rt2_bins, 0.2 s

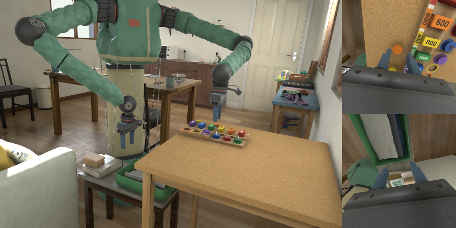R 566 -224 641, 0 0 -100, 56 -83 0, 60. L 811 130 816, 0 0 -100, 57 -82 0, 42. Base. Camera 1693 -608 1151, -84 47 -28, 47 88 5

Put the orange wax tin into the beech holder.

0 128 128 128 128 128 128 117 127 130 114 128 128 128 158 128 128 128
